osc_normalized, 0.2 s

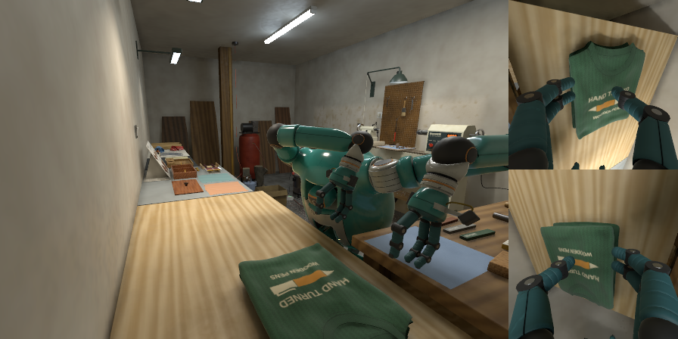R 370 200 183, 42 -12 -90, -87 25 -44, 54, tips 0 -36 145, 12 34 147, -12 35 147. L 434 443 185, 42 -12 -90, 87 -24 44, 53, tips 0 36 146, 12 -35 147, -12 -35 147. Base. Camera 970 621 474, -59 -78 -21, -80 60 0

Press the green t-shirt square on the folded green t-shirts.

[0.057, -0.012, 0.091, 0.013, 0.062, 0.000, 0.15, 0.000, 0.000, 0.000, 0.000, 0.000, 0.000, 0.000, 0.000, 0.000, 0.053, -0.015, 0.088, 0.024, 0.057, 0.000, 0.16, 0.000, 0.000, 0.000, 0.000, 0.000, 0.000, 0.000, 0.000, 0.000, 0.000, 0.000, 0.000]
